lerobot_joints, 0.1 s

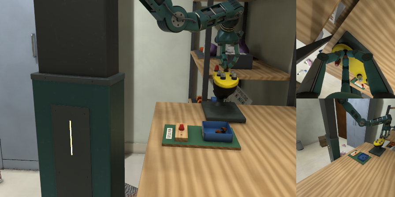R joints 49 38 68 38 -87 110, 487 -367 1015, 7 -7 -99, -92 -39 -4, 8, tips 0 -12 152, 10 6 152, -11 6 151. Torso joints 814. Base. Camera -880 -431 1207, 93 28 -25, 29 -96 1
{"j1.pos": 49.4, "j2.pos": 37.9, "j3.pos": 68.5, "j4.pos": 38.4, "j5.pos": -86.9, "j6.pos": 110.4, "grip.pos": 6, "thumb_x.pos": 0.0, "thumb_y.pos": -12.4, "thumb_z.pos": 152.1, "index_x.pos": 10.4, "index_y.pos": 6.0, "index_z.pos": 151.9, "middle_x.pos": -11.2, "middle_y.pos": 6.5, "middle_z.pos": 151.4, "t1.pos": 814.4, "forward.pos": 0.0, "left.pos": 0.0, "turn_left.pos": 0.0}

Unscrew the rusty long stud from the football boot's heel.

{"j1.pos": 49.7, "j2.pos": 45.8, "j3.pos": 53.6, "j4.pos": 40.5, "j5.pos": -99.4, "j6.pos": 84.2, "grip.pos": 0, "thumb_x.pos": 0.0, "thumb_y.pos": -2.2, "thumb_z.pos": 147.2, "index_x.pos": -1.4, "index_y.pos": -0.9, "index_z.pos": 144.9, "middle_x.pos": 0.5, "middle_y.pos": -0.4, "middle_z.pos": 144.6, "t1.pos": 814.3, "forward.pos": 0.0, "left.pos": 0.0, "turn_left.pos": 0.0}
